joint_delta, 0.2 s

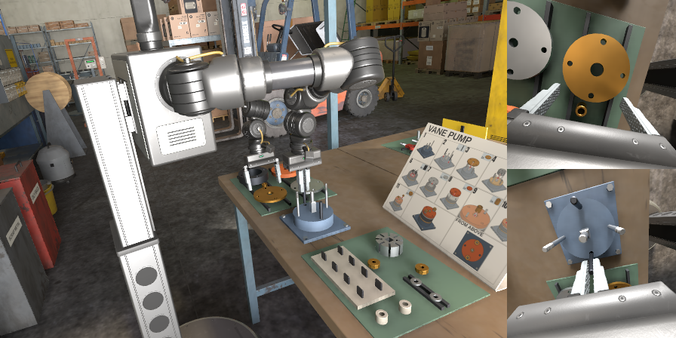R joints 93 22 -116 123 -68 -11 104, 401 -166 105, 0 0 -100, -99 11 0, 8. L joints 77 20 -109 115 -58 -20 83, 380 71 41, -2 -25 -97, -99 10 0, 110. Torso joints 836. Base. Camera -148 -1005 575, 39 85 -37, 89 -45 -11

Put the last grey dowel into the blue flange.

R500500500501500500501492 B500500500
